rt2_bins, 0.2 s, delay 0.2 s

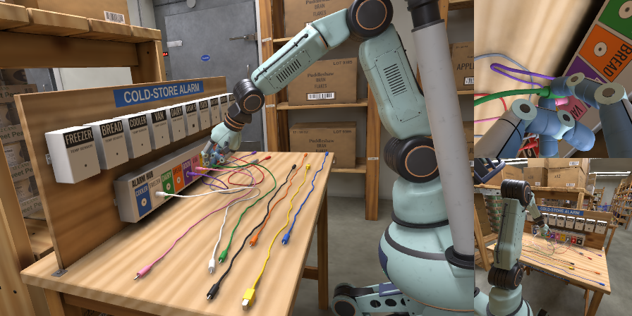R 535 69 108, 58 -8 -81, 81 -10 58, 17, tips 0 28 102, 11 0 142, -11 -1 142. Base. Camera 103 909 371, 37 -89 -26, -93 -36 -8

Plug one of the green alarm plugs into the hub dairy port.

0 137 147 124 127 128 133 217 128 128 128 128 128 128 128 128 128 128 128 128
